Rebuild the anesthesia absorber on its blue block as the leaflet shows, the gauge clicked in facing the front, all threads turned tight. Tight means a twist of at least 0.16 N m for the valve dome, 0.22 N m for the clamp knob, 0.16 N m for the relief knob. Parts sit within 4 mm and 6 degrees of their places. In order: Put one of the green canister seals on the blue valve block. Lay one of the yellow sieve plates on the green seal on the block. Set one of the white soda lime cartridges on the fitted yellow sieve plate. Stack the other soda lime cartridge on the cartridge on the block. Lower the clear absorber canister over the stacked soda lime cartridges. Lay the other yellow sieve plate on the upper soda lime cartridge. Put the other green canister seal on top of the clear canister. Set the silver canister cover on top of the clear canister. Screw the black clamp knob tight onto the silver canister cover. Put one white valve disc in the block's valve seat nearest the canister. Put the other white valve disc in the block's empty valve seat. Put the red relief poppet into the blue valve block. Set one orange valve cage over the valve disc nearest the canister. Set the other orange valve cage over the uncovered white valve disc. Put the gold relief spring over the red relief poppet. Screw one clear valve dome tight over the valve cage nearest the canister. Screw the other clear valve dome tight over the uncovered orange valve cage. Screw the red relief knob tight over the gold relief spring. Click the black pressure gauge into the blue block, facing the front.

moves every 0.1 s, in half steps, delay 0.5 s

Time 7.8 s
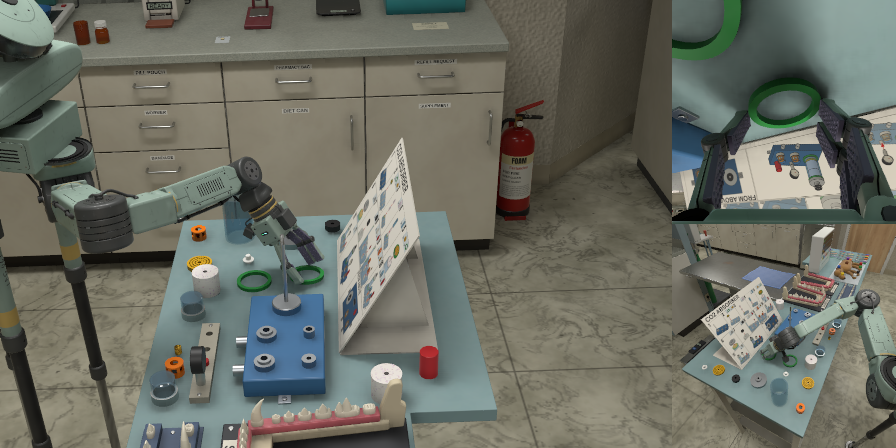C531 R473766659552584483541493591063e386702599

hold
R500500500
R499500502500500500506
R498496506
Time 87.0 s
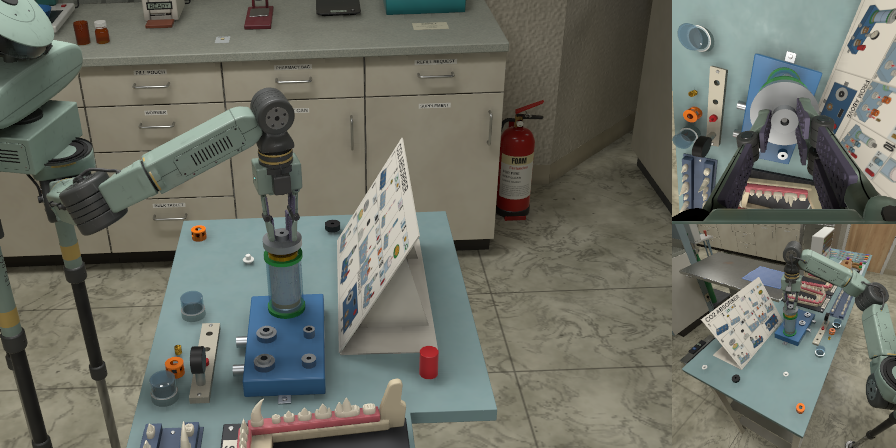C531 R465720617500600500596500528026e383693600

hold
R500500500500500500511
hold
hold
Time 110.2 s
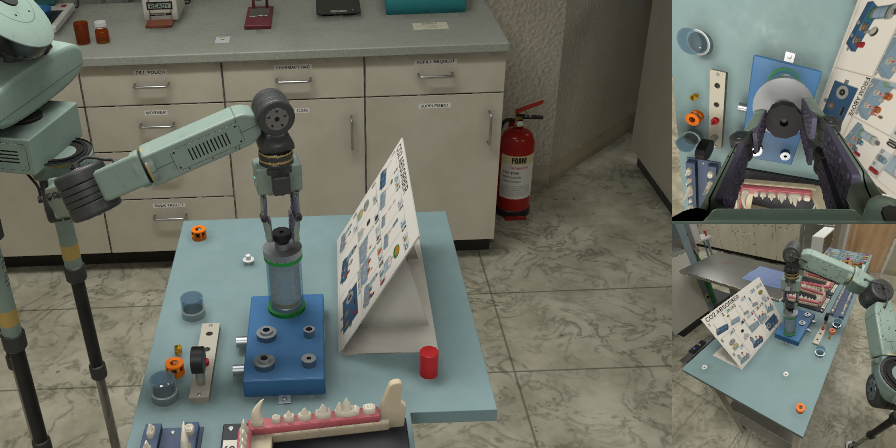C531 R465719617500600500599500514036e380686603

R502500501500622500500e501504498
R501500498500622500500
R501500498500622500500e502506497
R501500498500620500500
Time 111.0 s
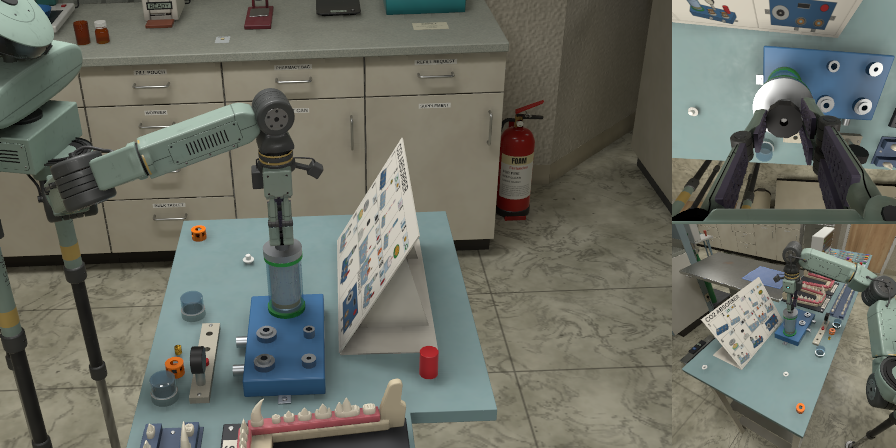C531 R465719617500600500498500400035e379683604

R501500498500622500500e503502500
R501500498499622502500e502500501
R501500498499620502500e502494504
R500500497499622502500e499498502
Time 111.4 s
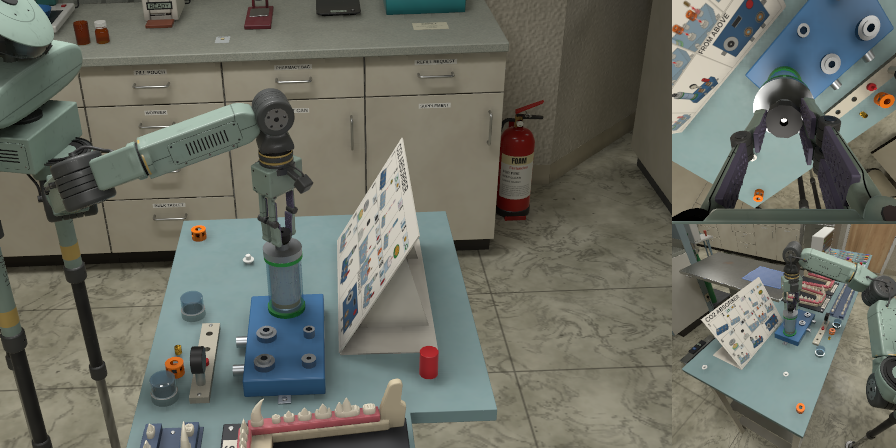C531 R465719617500600501422500437035e379683604

R500500497500614500500
R500500497500576500500
hold
hold
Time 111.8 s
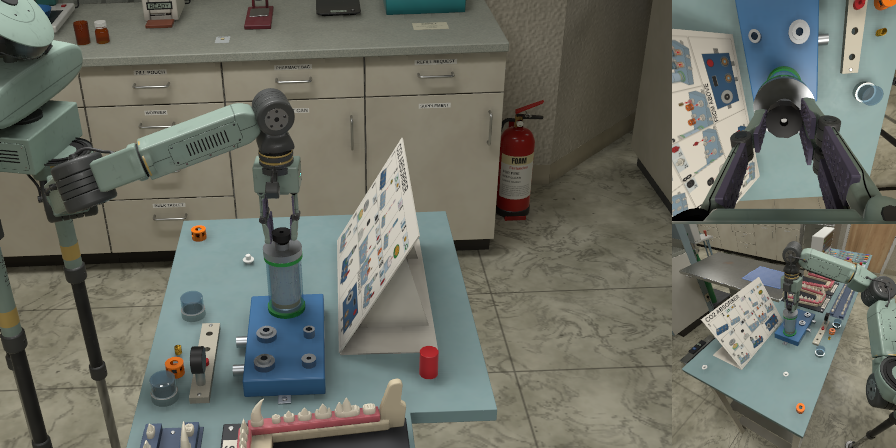C531 R465719617500600500402500517035e379684604

hold
R500500497499500502510
hold
hold
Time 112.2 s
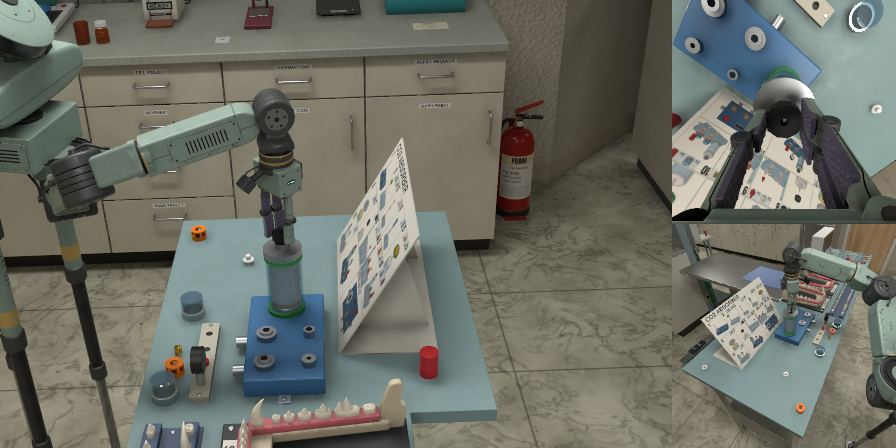C531 R465719617500600500437500578035e379682604

hold
hold
hold
R500500500501474498500
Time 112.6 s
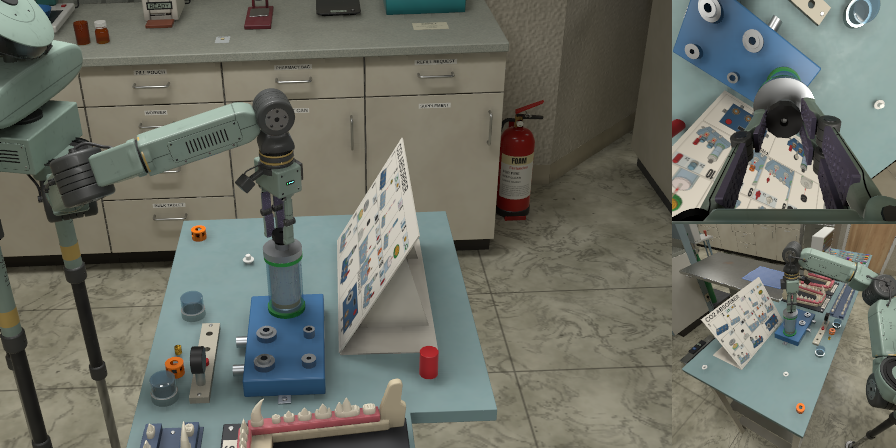C531 R465719617500600500441500581037e379682605

R500500500501428498500
R500500500500392500500
R500502503500382500500
R502500501500378500500e514534488
R500500500500380500500
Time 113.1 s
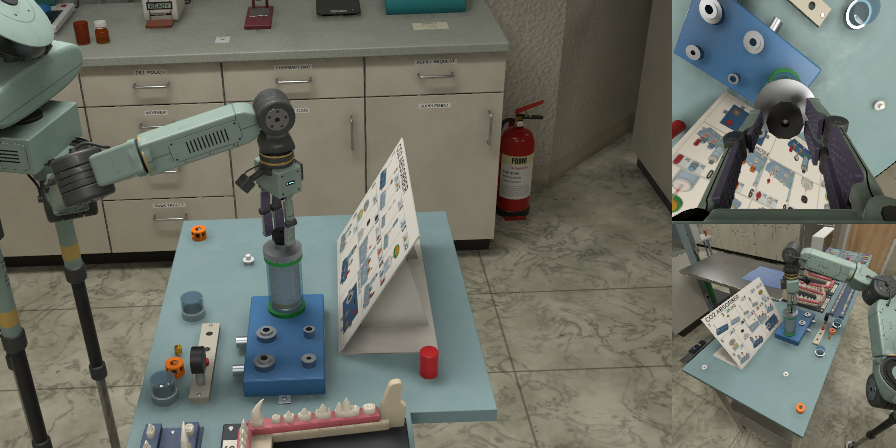C531 R465719617500600500441500581045e379682605

R500500500500378500500
R499502502500380500500
R500500500500378500500
R500500500500378500500e503504500
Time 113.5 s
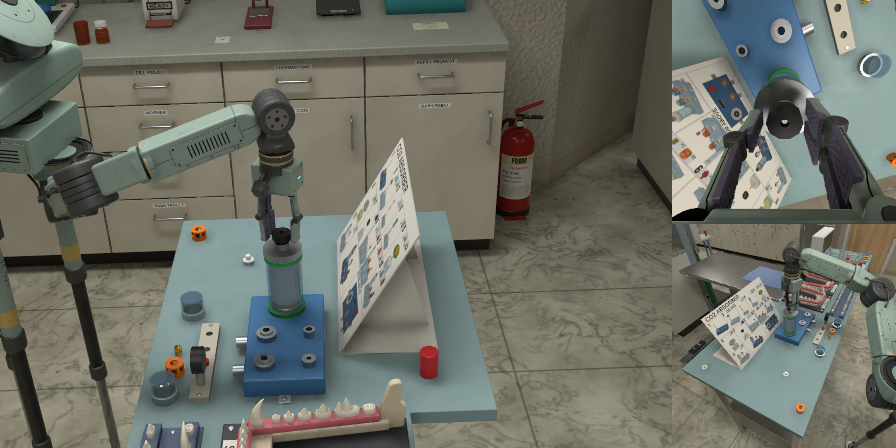C531 R465719617500600500404500528045e380686603

R500500500500378500500
R500500500500382500500e496492502
R500500500500378500500e496492502
R498500499500380500500
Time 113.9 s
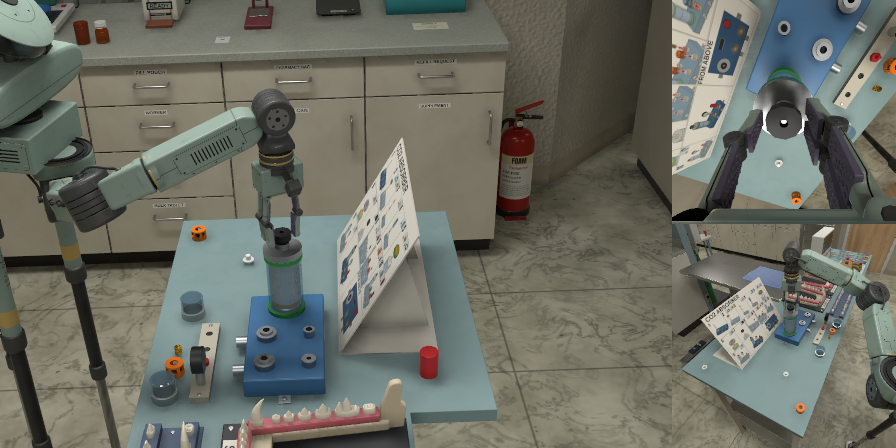C531 R465719617500600500416500446045e383692601

R500500500500378500500e500500500
R500500500500380500500
R500498500500380500500e501506498
R500500500500380500500e497496500
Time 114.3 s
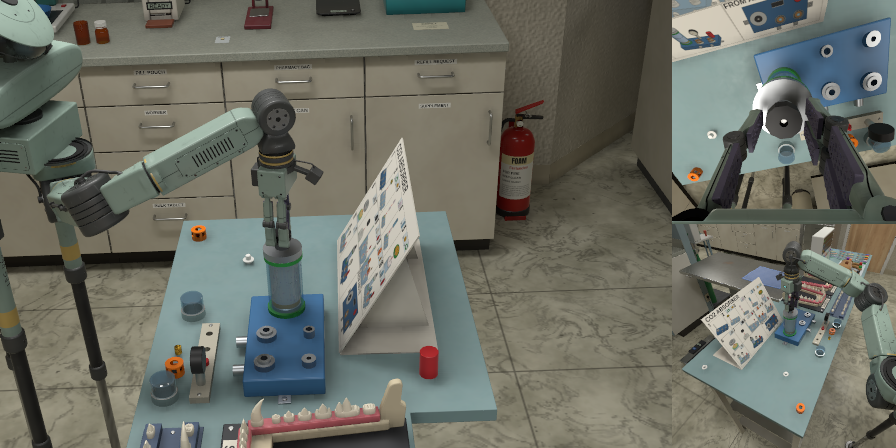C531 R465719617500600500488500401045e383693601

R500500500500380500500
R500500500500380500500e501504498
R500502500502378501500e499496502
R500500500500378500500
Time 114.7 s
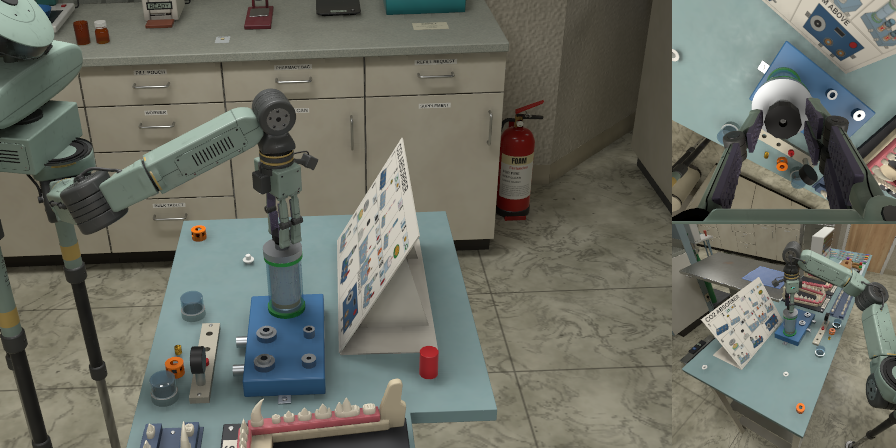C531 R465719617500600500568500426045e383692601

R500498500500378500500e503506500
R500500500500378500500e499496502
R500502500500406500487
R500500500500450500500
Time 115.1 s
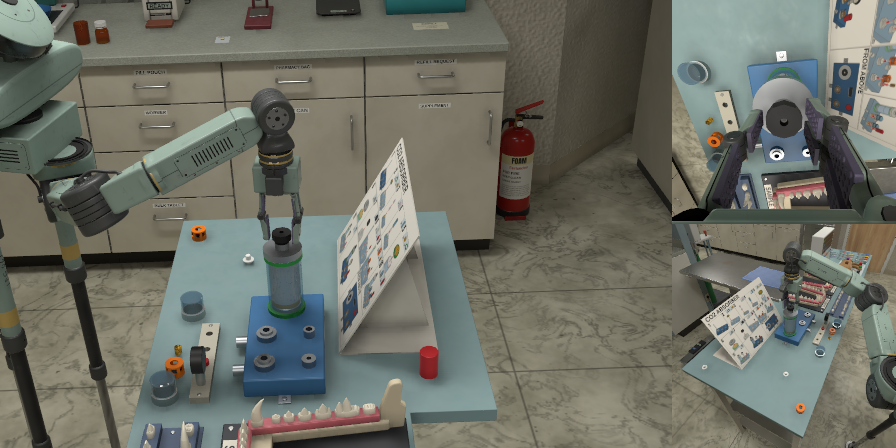C531 R465719617500600500600500503045e383693600

hold
hold
R500500500
hold
